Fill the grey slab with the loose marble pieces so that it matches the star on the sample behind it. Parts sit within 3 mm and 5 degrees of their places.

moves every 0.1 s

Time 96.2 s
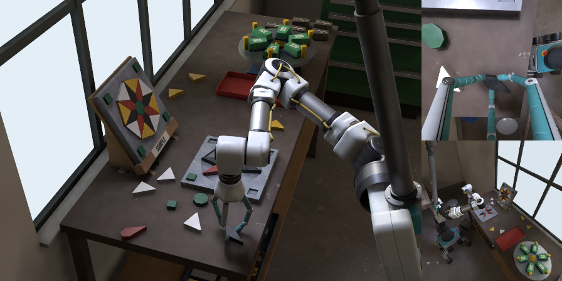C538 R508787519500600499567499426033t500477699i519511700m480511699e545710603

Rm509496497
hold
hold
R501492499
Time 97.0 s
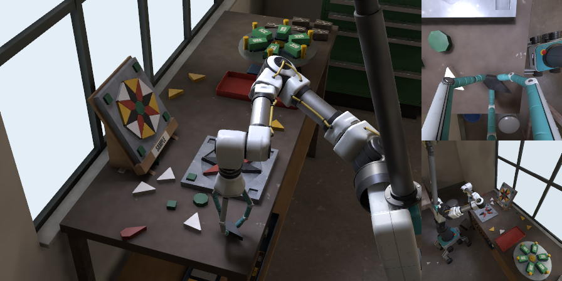C538 R508781520500600500563500423033t500477699i519511700m480511699e547708603

R501478547500524500500e537496531
R502486561500531500500
R502492569500535500500
R503496573501538500500
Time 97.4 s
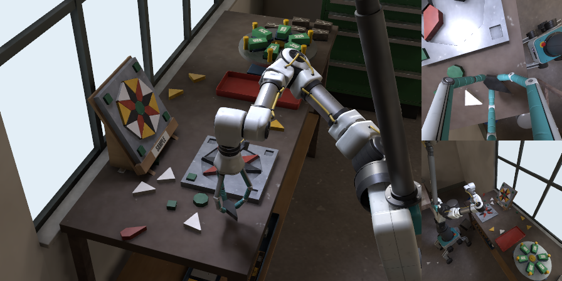C538 R508776537500600499538499407033t500477699i519511700m480511699e560708614

R503498575501539500500e549517535
R503498575501539500500e549518530
R502499574501537500500e546518526
R502500567501532500500e539518521
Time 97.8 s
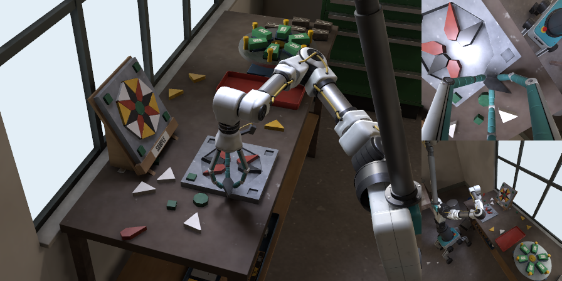C538 R509776561500600499497499400033t500477699i519511700m480511699e575713624

R502501557501526500500e532516516
R502503542501519500500
R502505528501513500500
R501504515501508500500
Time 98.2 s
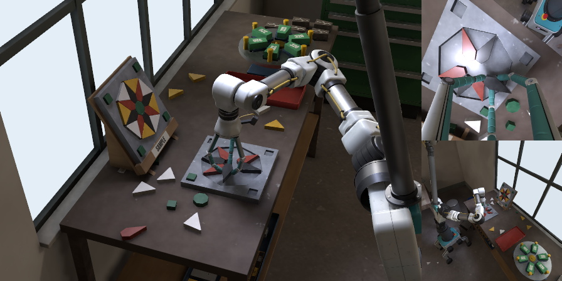C538 R509777577500600500472500404033t500477699i519511700m480511699e584717628

hold
hold
hold
hold
R501499499500501500500
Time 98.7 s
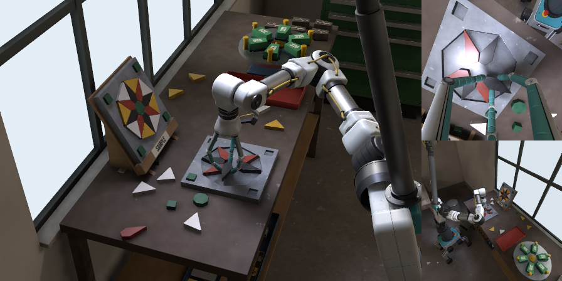C538 R509778579500600500469500405033t500477699i519511700m480511699e585718629

R501500499500503500500
R501502499
R501503499
R501505499
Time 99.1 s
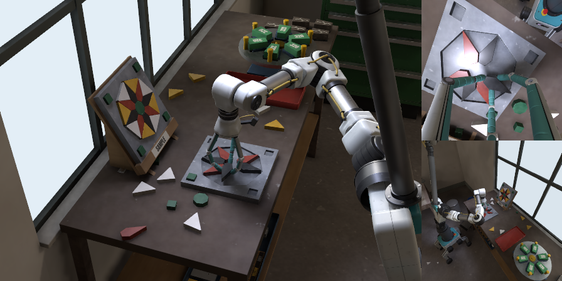C538 R509778579500600500466500406033t500477699i519511700m480511699e585718629

R501507499
R501508499
R501507499
R501506499
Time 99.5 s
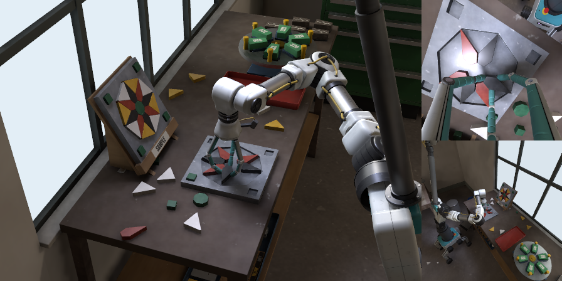C538 R509781579500600500466500406033t500477699i519511700m480511699e585719629

R501505499
hold
hold
hold
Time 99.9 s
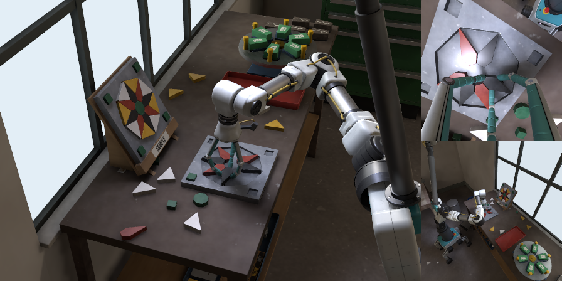C538 R509783579500600500466500406033t500477699i519511700m480511699e585720629

hold
R500499498t500503499i495498498m504498499
Rt500499500i500500501m500500501
Ri501500500m499500500
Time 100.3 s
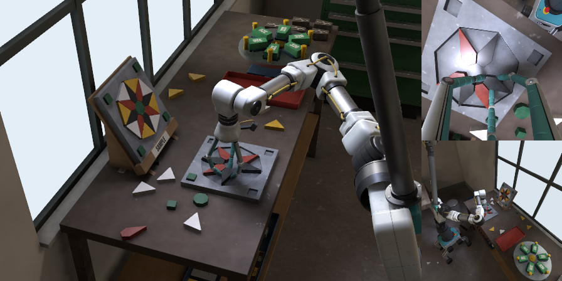C538 R509783579500600500466500406035t500476699i520512700m479512700e585720629

Rt500499500i501501500m499501500
Rt500498500i502501499m498501499
Rt500497500i502501500
Rt500498500i503502500m498501500
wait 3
R501490499t500496500i503502500m496502500
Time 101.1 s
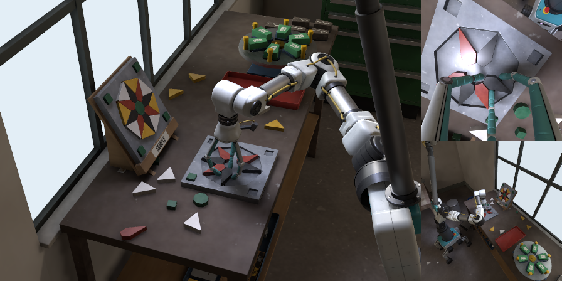C538 R509783579500600500466500406042t500473699i524514700m476513699e585720629

R500481498
R492472492500499501500m497502500
R483468483500498500500e477481488
R468472472500497500500e462477481
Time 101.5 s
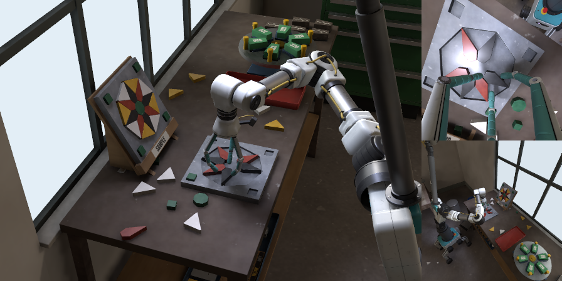C538 R507776578500600500467500406050t500469699i527516700m473516699e582717628

R456479462500496500500e451477474
R448488455500495500500e444479469
R444494452500495500500e441482463
R444497451500495501500
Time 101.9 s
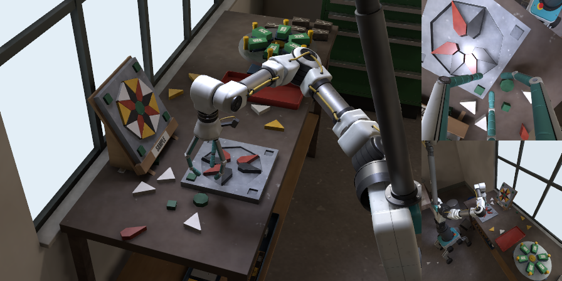C538 R492771565501600500471500404050t500469699i527516700m472516699e566709618

R443499451500495501500
R443499451500494501500
R443499451500494501500
R443499451500494501500e449498446
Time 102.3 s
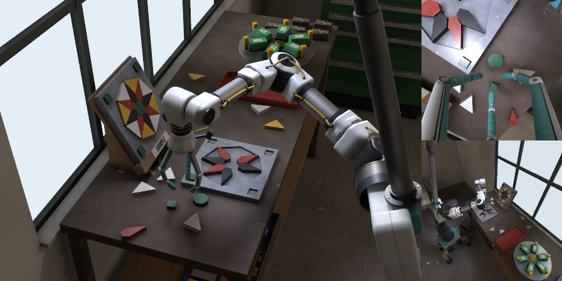C538 R474771550501600500477500403050t500469699i527516700m472516699e548707603

R443499451500495501500e452499442
R444498451500495501500e454500437
R444499451500495501500
R443501451500495501500
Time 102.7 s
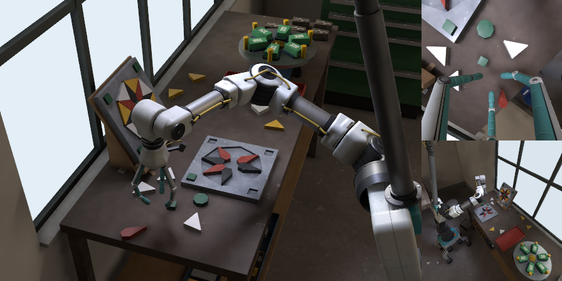C538 R455771535501600500483500401050t500469699i527516700m472516699e533706584

R444503452500495501500
R451510457500495501500
R460517465
R474522477500497502500
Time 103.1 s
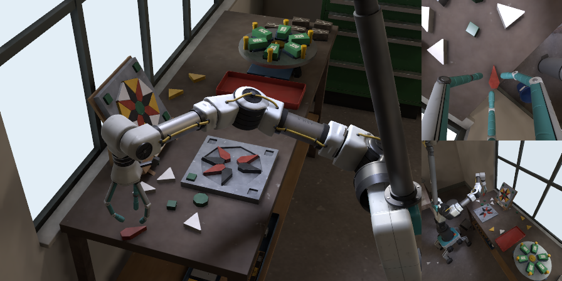C538 R439774521501600500488500401050t500469699i527516700m472516699e522711560

R486522487
R495515495
hold
R501502499
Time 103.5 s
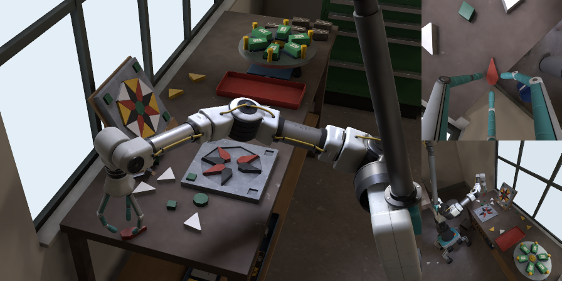C538 R435780518500600500490500401050t500469699i527516700m472516699e520715556

hold
hold
R501501499
R501502499e498501494
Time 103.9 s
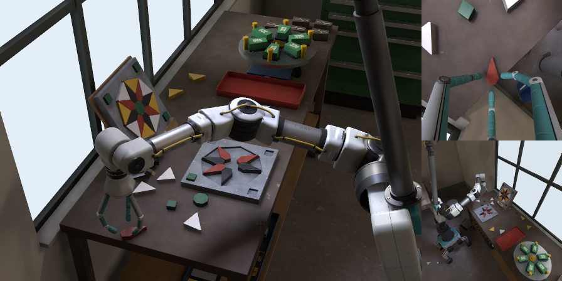C538 R435780518500600500490500401050t500469699i527516700m472516699e520715556

R502506498
R502508498
R502511499
R501512499
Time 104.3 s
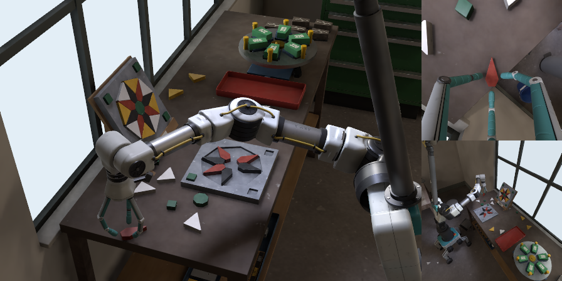C538 R435783518500600500490500401050t500469699i527516700m472516699e520715557

R501511499
R502508499
R502505499
hold
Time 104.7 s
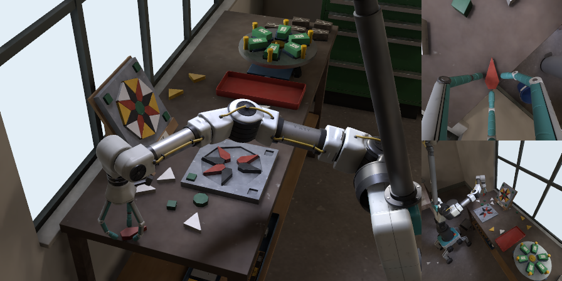C538 R435786518500600500490500401050t500469699i527516700m472516699e519717557

hold
Rt500502500i497498499m502499500
Rt500504500i495497499m504498500
Ri496497500m504498500
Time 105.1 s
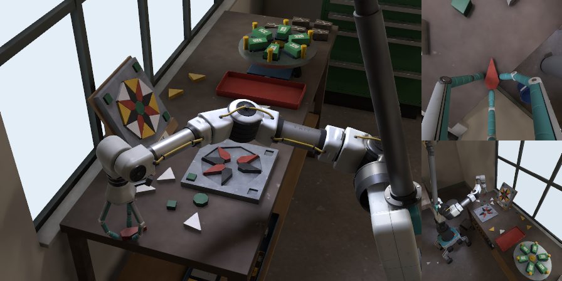C538 R435787518500600500490500401043t500472699i523514699m475514699e519717557

Rt500504500i497498500m504498500
Rt500504500i497498500m504498500
Rt500504500i496498500m504498500
Rt500504500m504498500
